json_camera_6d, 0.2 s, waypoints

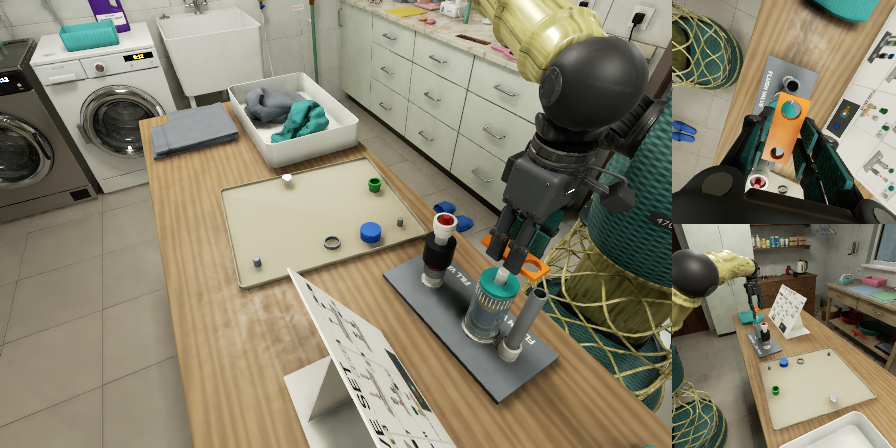R 256 33 514, 2 73 68, -84 38 -38, 35. Camera 612, -3 -74 -67
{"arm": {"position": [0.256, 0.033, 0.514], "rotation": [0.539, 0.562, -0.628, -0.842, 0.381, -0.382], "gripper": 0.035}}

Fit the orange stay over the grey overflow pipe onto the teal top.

{"arm": {"position": [0.271, 0.051, 0.511], "rotation": [0.509, 0.565, -0.649, -0.861, 0.360, -0.360], "gripper": 0.025}}
